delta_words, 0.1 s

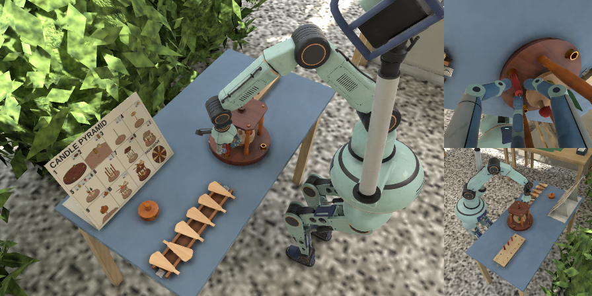R 28 1096 952, 13 96 23, 47 -27 84, 28, tips 0 -22 146, 19 11 146, -19 11 146. Base. Camera 1186, 1 76 65, 100 -1 0

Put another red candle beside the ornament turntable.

R up 5 near 1 close 1t500500500i500500500m500500500
